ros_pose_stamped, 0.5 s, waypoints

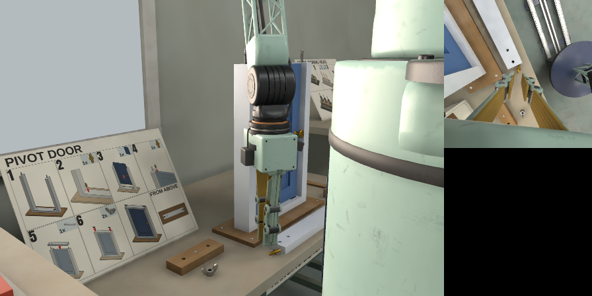R 442 -291 60, 0 0 -100, -84 54 0, 22. Base. Camera -28 397 455, 64 -73 -23, -75 -66 -1
pose: {position: {x: 0.4419, y: -0.2910, z: 0.0596}, orientation: {x: -0.479, y: 0.878, z: 0.000, w: 0.001}}
gripper: {position: 0.0218}
base: {forward: 0.0000, left: 0.0000, turn_left: 0.000}

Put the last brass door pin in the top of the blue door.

pose: {position: {x: 0.4417, y: -0.2908, z: 0.0239}, orientation: {x: -0.479, y: 0.878, z: 0.000, w: 0.001}}
gripper: {position: 0.0158}
base: {forward: 0.0000, left: -0.0001, turn_left: 0.000}
